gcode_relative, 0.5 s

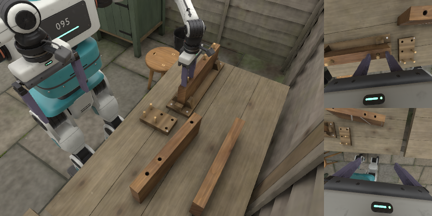R 310 -160 1124, 0 0 -100, 0 -100 0, 128. L 421 341 887, -1 0 -100, 8 -100 0, 57. Base. Camera 762 -316 1596, -37 50 -78, 80 60 0

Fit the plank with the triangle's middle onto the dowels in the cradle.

T2 G91 G1 X15.2 Y-39.4 Z45.6 A-0.1 B-0.2 C-16.0 S56.6
